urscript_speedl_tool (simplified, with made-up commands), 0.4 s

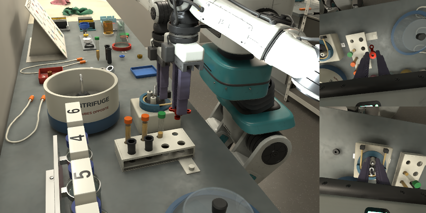R 16 459 919, 0 100 0, 30 0 -95, 16. L 54 368 669, 0 100 0, 29 0 -96, 21. Base. Camera 563, 1 48 88, 100 -2 0

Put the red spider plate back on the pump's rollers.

right: speedl(in_tool([0.000, 0.000, 0.006, 0.00, 0.00, 0.00]), a=5)
right: rq_move(193)
left: speedl(in_tool([0.000, 0.000, 0.000, 0.00, 0.00, 0.00]), a=5)
left: rq_move(235)
set_base([0.000, 0.000, 0.000])
